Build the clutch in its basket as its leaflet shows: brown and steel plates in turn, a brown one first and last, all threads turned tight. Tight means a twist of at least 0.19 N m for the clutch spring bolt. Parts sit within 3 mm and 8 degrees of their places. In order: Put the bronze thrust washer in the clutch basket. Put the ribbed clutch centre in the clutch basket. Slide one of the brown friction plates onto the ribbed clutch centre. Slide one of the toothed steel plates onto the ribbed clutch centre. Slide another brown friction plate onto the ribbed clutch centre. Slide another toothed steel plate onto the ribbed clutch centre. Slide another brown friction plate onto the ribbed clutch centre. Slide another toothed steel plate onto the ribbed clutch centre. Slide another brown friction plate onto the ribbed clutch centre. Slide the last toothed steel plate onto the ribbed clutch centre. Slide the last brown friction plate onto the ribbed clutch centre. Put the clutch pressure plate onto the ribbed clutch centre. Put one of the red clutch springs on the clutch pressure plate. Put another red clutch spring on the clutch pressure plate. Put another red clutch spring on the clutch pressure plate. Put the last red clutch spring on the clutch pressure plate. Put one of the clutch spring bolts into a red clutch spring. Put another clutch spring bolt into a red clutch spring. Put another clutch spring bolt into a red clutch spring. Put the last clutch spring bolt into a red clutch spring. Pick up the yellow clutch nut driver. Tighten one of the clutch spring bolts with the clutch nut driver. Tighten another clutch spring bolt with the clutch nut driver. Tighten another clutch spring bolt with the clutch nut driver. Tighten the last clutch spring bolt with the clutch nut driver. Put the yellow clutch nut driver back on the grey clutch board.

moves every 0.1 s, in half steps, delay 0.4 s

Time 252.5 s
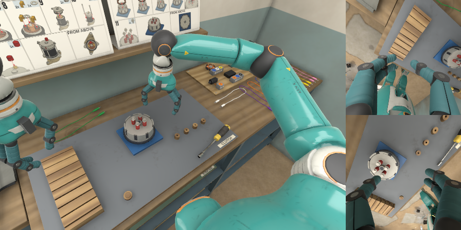C546 R499618374500600501596501473093t500442646i512553647m488552647e574566372 L431600310501600501539499592030t500524645i512477647m488477647e412568242

R589534516498518499500t500509500i500495500m500495500
R589534516498518499500t500509500i500496500m500496500
R587532516500518500500t500507500i500499500m500499500
R587534516500518500500t500508499i500491499m500493499
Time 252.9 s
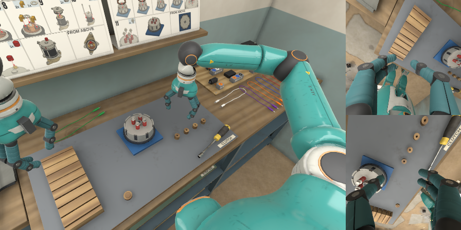C546 R518626378500600501592500460069t500451646i512538647m488537647e593568372 L431600310501600501539499592030t500524645i512477647m488477647e412568242

R587534516500518500500t500503500i500499500m500499500
R587534516500518500500t500505499i500497499m500496499
R587534516500516500500t500502500i500503500m500501500
R587534516501516498500t500502500
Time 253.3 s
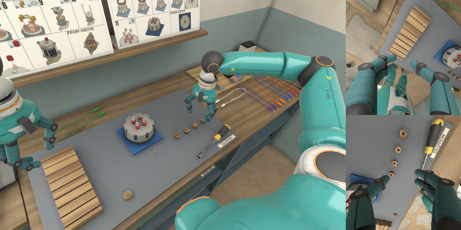C546 R537633381500600500585500448053t500462646i512532647m488532647e611569368 L431600310501600501539499592030t500524645i512477647m488477647e412568242

R577534513501516498500
R555538510500512500500
R534540507500506500500
R516532503
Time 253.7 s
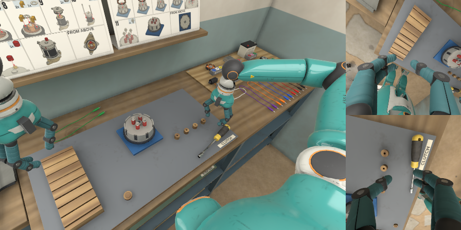C546 R557641385500600500578500437045t500467645i512529646m488529646e625567360 L431600310501600501539499592030t500524645i512477647m488477647e412568242

R504522500500502500500
R498512499
hold
hold
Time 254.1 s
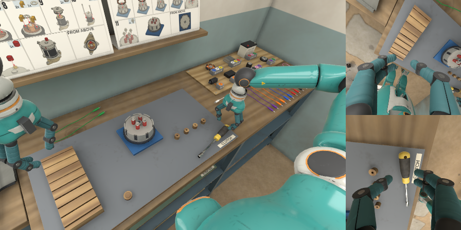C546 R569649387500600500572500431046t500468645i512531646m488530646e632566355 L431600310500600501539499592030t500524645i512477647m488477647e412568241

hold
R504510502500498500500
R507522503
R509530504
